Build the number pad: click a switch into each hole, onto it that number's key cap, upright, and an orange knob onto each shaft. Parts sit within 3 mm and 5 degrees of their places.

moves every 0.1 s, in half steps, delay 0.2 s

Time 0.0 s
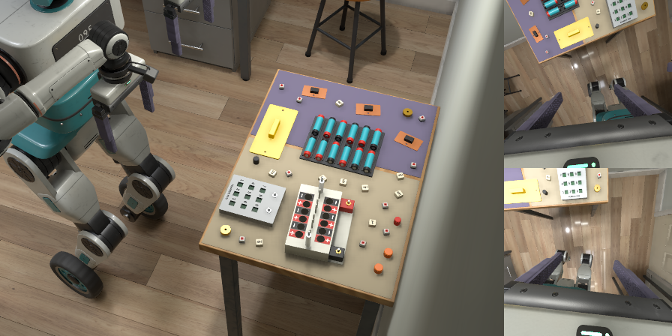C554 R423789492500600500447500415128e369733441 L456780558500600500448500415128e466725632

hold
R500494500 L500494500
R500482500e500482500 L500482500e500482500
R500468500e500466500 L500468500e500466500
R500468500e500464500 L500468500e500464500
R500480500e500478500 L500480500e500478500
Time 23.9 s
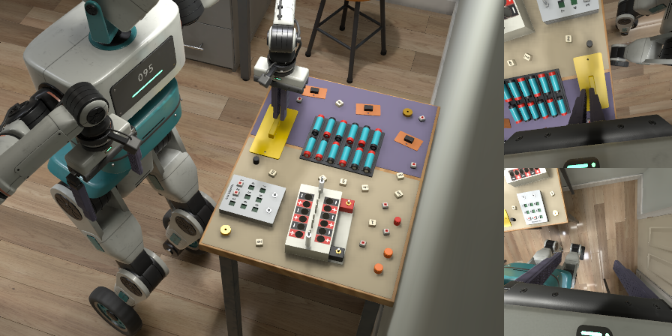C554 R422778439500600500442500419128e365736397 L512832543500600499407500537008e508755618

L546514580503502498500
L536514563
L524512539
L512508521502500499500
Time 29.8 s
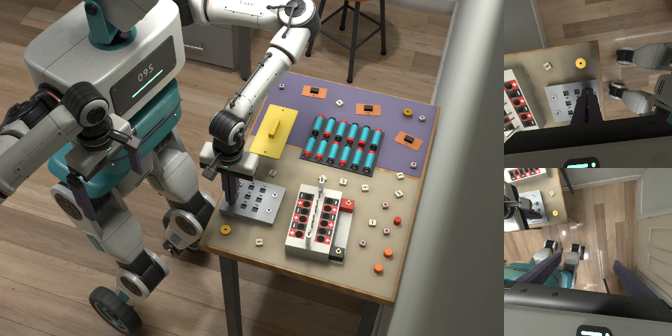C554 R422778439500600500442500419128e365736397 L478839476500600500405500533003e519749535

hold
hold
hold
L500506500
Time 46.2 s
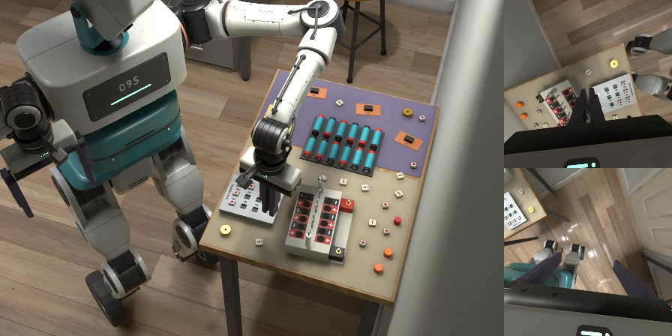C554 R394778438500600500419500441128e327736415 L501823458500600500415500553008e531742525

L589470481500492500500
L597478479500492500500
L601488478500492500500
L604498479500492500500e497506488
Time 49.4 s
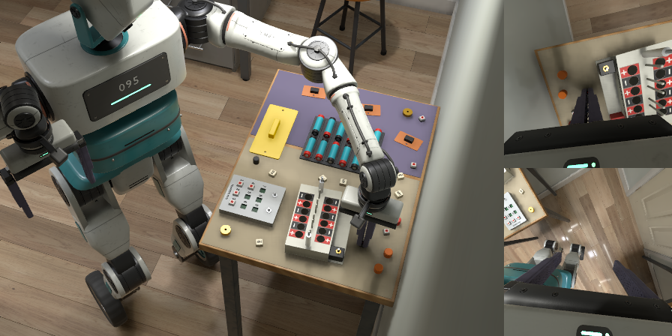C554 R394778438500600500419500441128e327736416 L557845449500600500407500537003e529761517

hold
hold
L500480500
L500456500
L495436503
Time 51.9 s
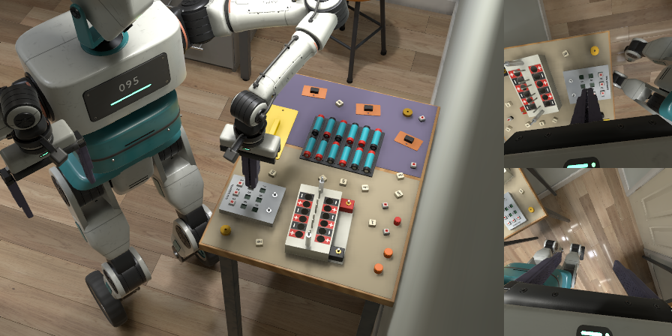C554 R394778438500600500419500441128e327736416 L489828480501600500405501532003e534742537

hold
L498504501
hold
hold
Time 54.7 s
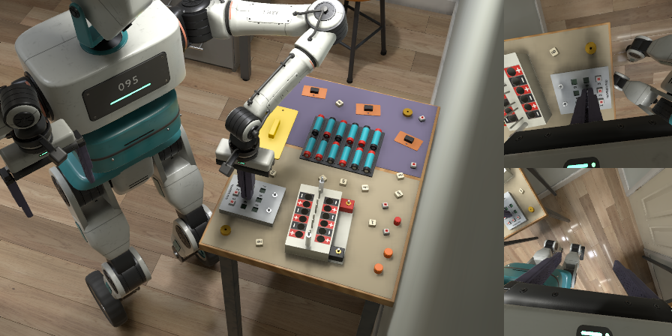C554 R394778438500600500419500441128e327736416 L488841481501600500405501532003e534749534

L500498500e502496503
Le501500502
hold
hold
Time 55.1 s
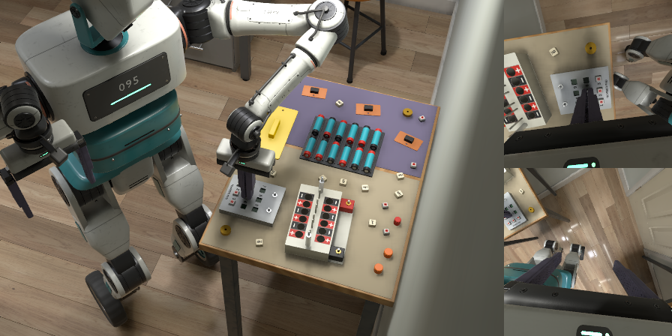C554 R394778438500600500419500441128e327736416 L488841481500600500405500532003e535748534

L500496500500500500510
L500496500500500500506
hold
hold
hold
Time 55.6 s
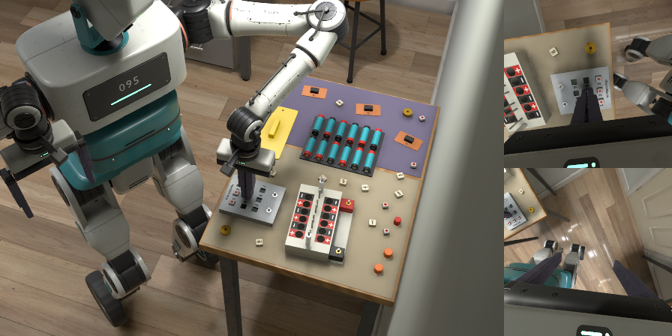C554 R394778438500600500419500441128e327736416 L488841481500600500405500532012e535748534

L500502500
hold
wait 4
L500478500
L502458503500496500500
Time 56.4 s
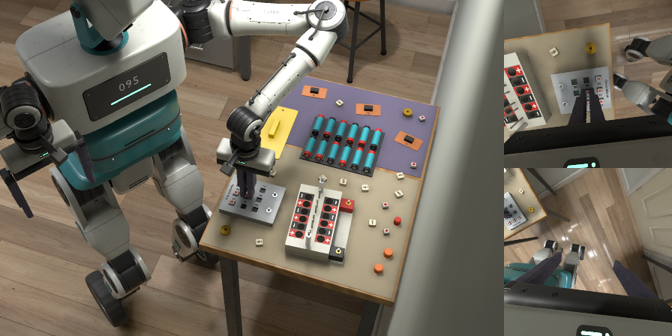C554 R394778438500600500419500441128e327736416 L488841481500600500405500532008e535748534

L522452517500480500500
L545456531500460500500e508484572
L569468540500448500500e507494589
L587480543500442500500e503508598
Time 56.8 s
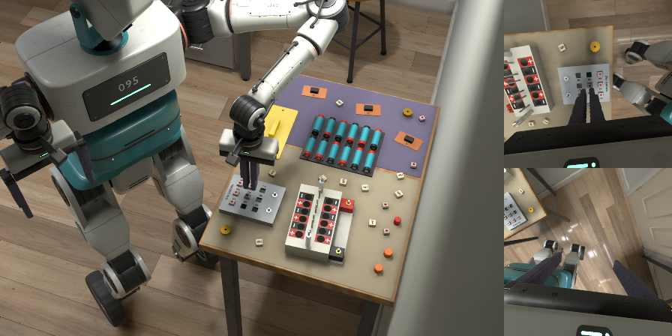C554 R394778438500600500419500441128e327736416 L493831485500600500401500517008e535744544

L595490538500440500500e498516590
L599496529502440499500e497520572
L602500518502440499500e495516550
L603502508500440500500e495510531
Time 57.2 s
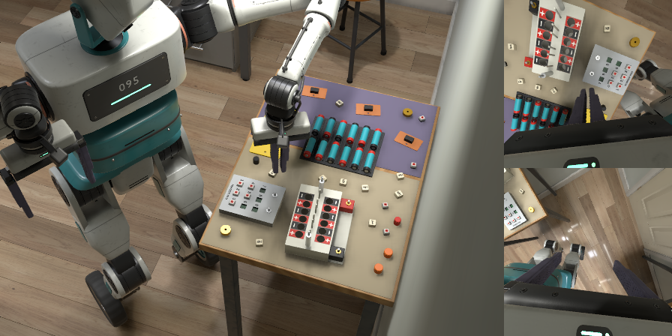C554 R394778438500600500419500441128e327736416 L513828493500600500404500472008e535747564

L604504498500440500500
L604506491502440499500
L601510481502440499500
L598512473501442497500
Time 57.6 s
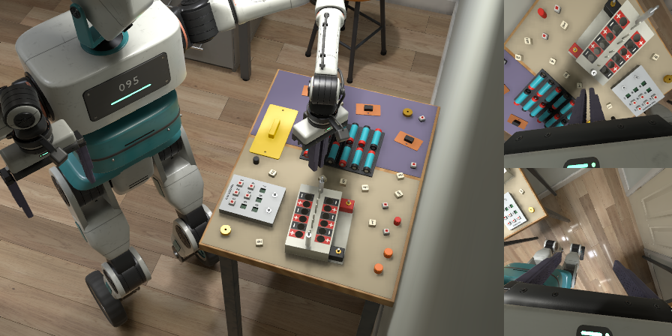C554 R394778438500600500419500441128e327736416 L536829493499600500427499432008e535749567

L598512464501442497500
L595514456499440498500e506496436
L592516451499440498500e504500425
L588518452501442497500e499506421
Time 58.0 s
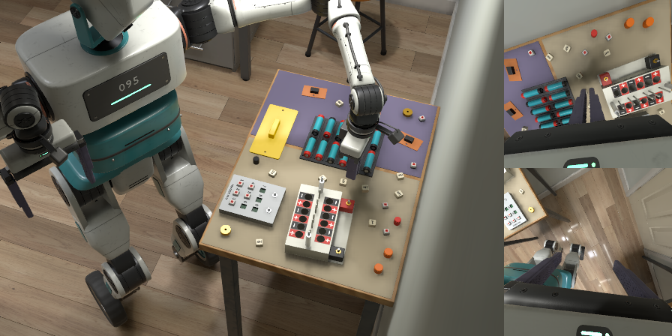C554 R394778438500600500419500441128e327736416 L558832486499600500465500406008e537749556

L573518458501452497500
L558518468498462497500
L536512478498476497500
L519508489499488498500
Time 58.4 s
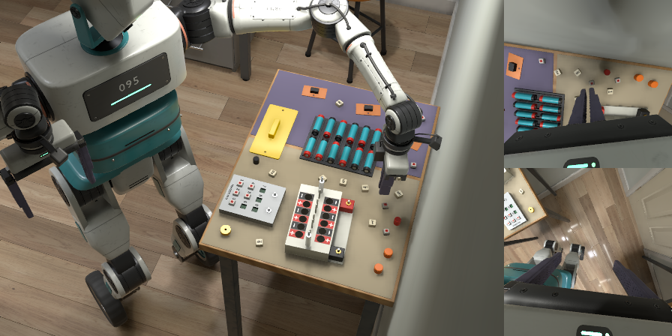C554 R394778438500600500419500441128e327736416 L574835478499600500502500400008e536752540

L509504495
L503502498499498498500
hold
hold
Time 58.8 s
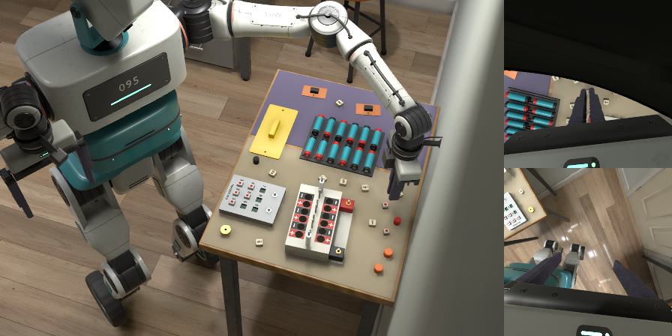C554 R394778438500600500419500441128e327736416 L577836476500600500508500400008e536753538

L487522498500498500500
L475542497500494500500
L482542497
L495528499500498500500
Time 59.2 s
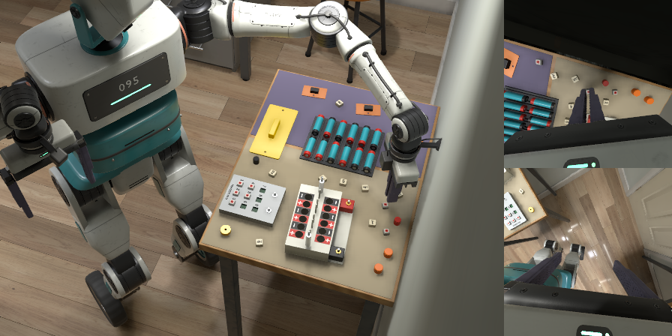C554 R394778438500600500419500441128e327736416 L574841476500600500511500401008e536755538

L499516498
L499508498
hold
hold
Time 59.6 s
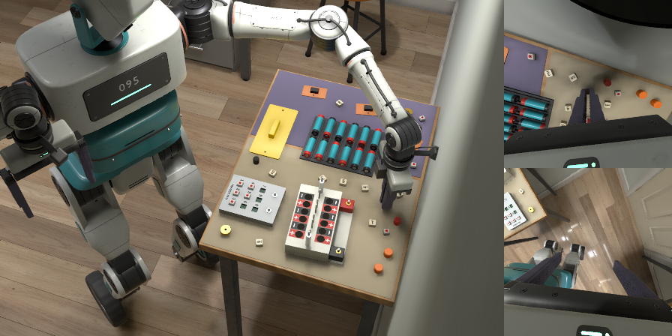C554 R394778438500600500419500441128e327736416 L573845476500600500512500401008e536757538

L500500500500500500492
hold
hold
hold
hold
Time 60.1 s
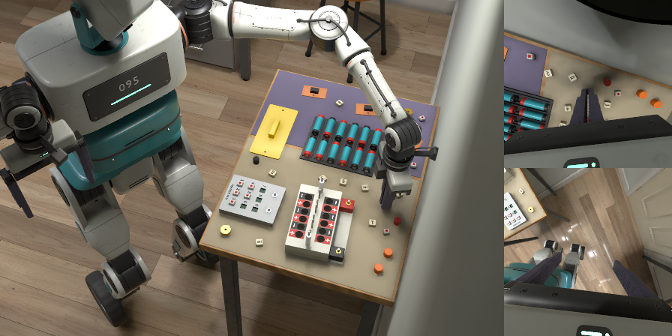C554 R394778438500600500419500441128e327736416 L573845476500600500512500401003e536757538

hold
L501480502
L500456500e499472505
L493436500500504500500
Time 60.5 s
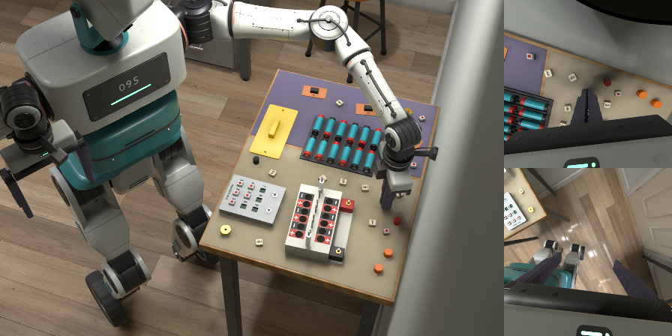C554 R394778438500600500419500441128e327736416 L573844476500600500512500401003e536756538

L486426499500508500500
L469422500501512502500
L449422501501512502500
L430434500502512499500
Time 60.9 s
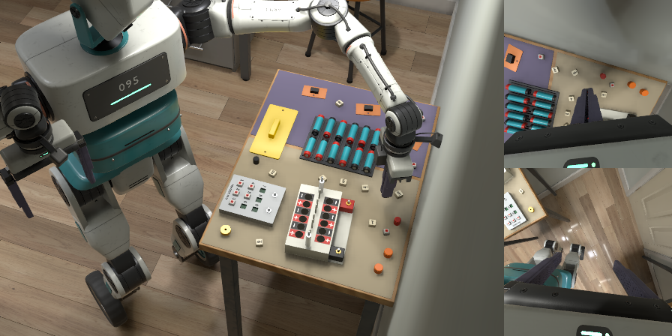C554 R394778438500600500419500441128e327736416 L570828476500600499506499400003e536748542

L418448500503512501500
L410464498501512502500e495474519
L405476497499512503500e496480516
L400488500501512502500e497488511
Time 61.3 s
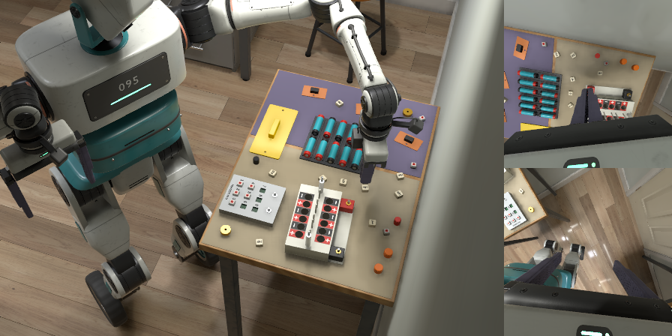C554 R394778438500600500419500441128e327736416 L553816475501600500497500400003e535742548

L398494498501512502500e497488502
L400502497501512502500e497488495
L400508497499512503500e498492492
L401514499499512503500e497494483
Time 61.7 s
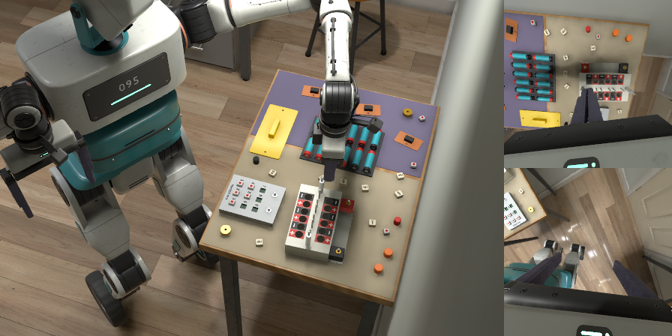C554 R394778438500600500419500441128e327736416 L531815475501600500487500401003e534739549

L403518498501512502500e496494474
L403522498501512502500e495494465
L403528498499512503500e494494459
L407534498499512503500
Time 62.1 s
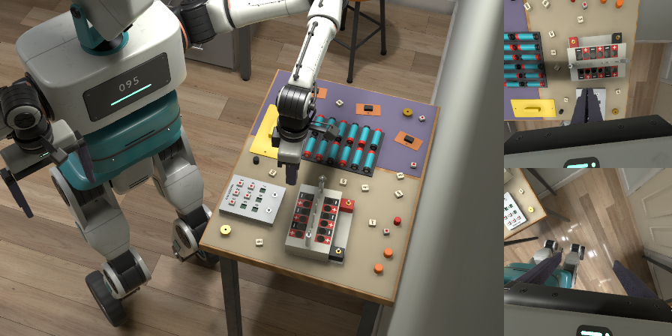C554 R394778438500600500419500441128e327736416 L509818475501600501478501402003e534737544

L413538499501512502500
L426536498498510501500
L445532498498508501500
L468524501
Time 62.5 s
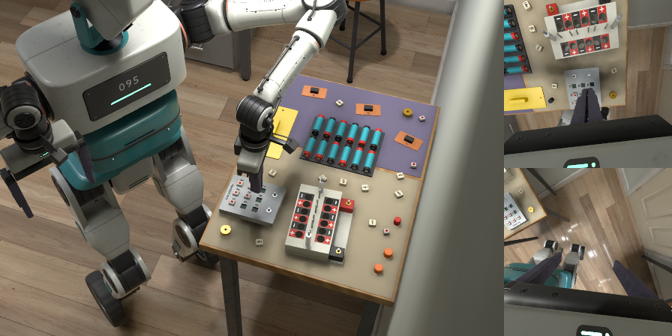C554 R394778438500600500419500441128e327736416 L490826474501600500470500405003e532737533

L484514500501504502500
L493506500
L499502498500500500500
hold
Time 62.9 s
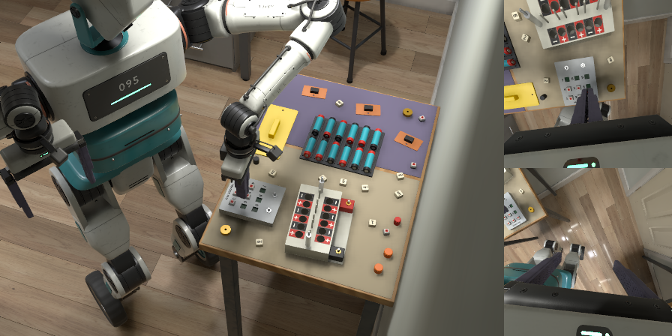C554 R394778438500600500419500441128e327736416 L485830474500600500467500406003e531739529

hold
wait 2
L501520502
L501538502
L500538500
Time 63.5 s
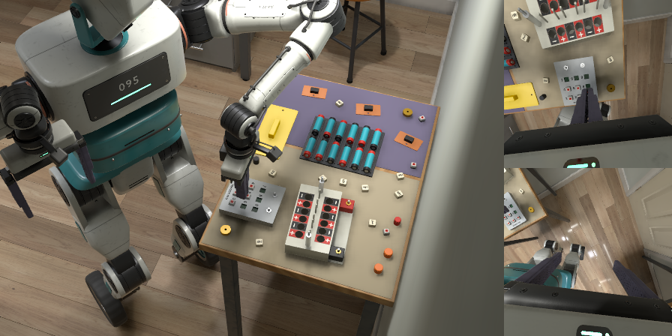C554 R394778438500600500419500441128e327736416 L485830474500600500467500405003e531740528

L500530500e500510493
L500522500e499504494
L499514498
L500512500
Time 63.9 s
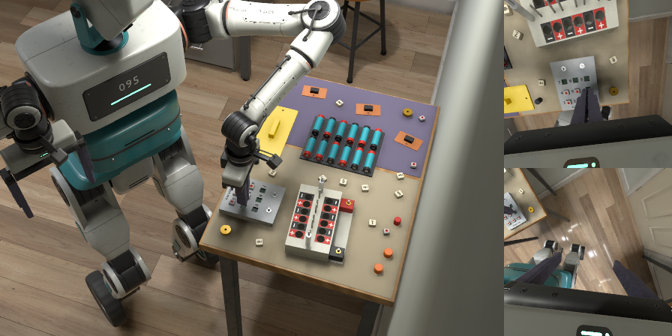C554 R394778438500600500419500441128e327736416 L485838474500600500467500405003e531742526

L500512500
hold
hold
hold
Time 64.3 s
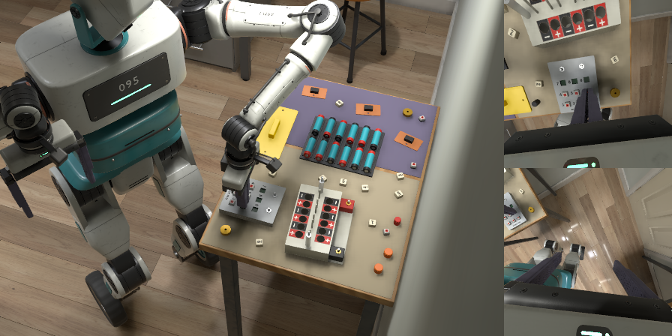C554 R394778438500600500419500441128e327736416 L485840474500600500467500405003e531743526

L500502500
L500496500
hold
L499498498
L499504498
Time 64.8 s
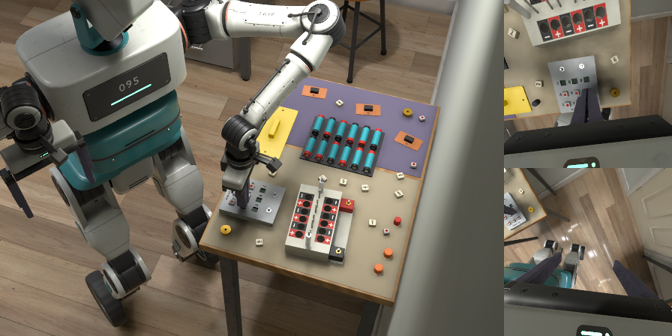C554 R394778438500600500419500441128e327736416 L485840474500600500467500405003e531743526

L500508500
L500506500
L500504500
hold
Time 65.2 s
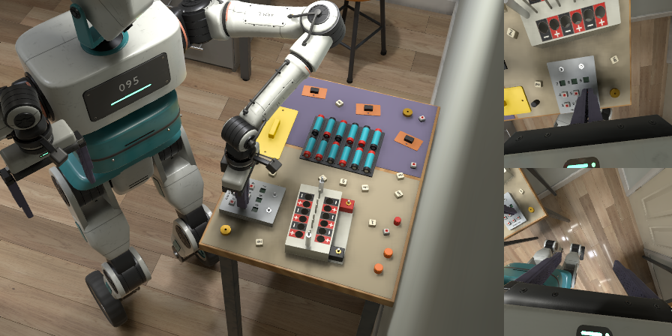C554 R394778438500600500419500441128e327736416 L485841474500600500467500405003e531744525

hold
L500506500
L500512500
L500520500
L500528500
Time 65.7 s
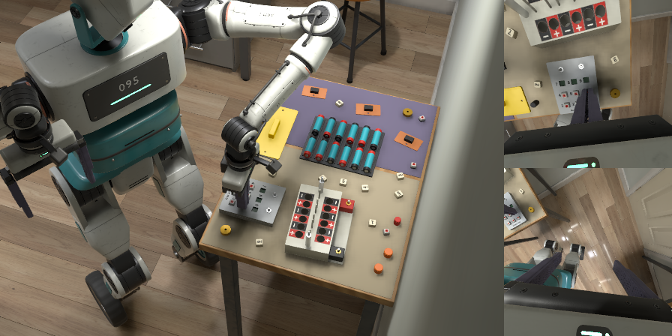C554 R394778438500600500419500441128e327736416 L485841474500600500467500405003e531744525

L500530500
hold
hold
L501518502
L501508502
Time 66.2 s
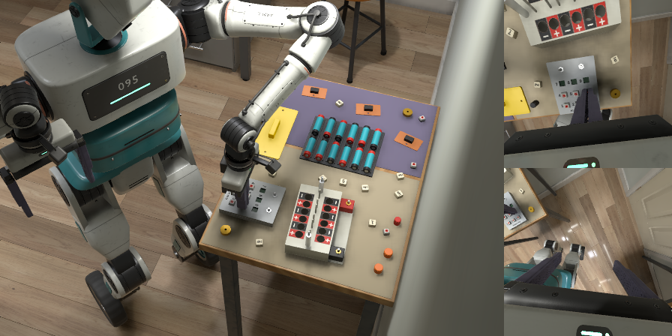C554 R394778438500600500419500441128e327736416 L485841474501600500467500405003e531744525

L500502500
L500498500
hold
hold
L500498500500500500510
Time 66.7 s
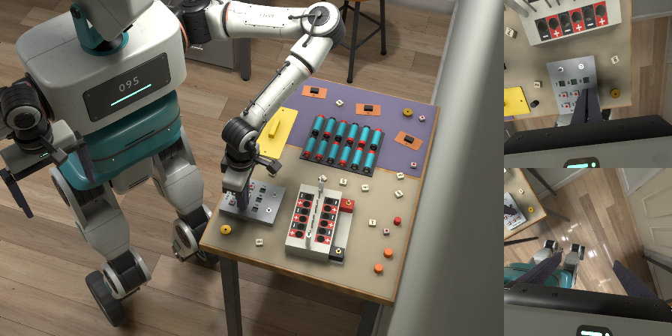C554 R394778438500600500419500441128e327736416 L485841474500600500467500405003e531744525

L500498500500500500506
hold
hold
hold
hold
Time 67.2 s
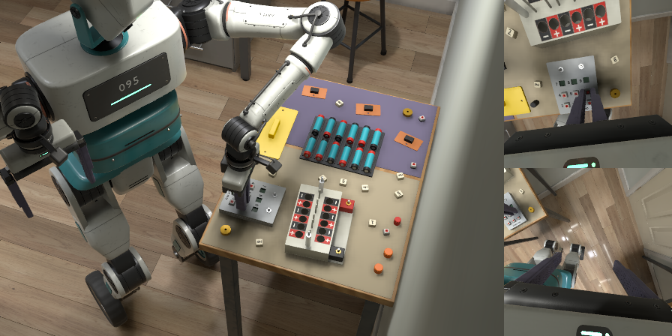C554 R394778438500600500419500441128e327736416 L485841474500600500467500405009e531744526

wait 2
L500478500
L503456501e500474516
L519440496e501470525
L538436489e502470534
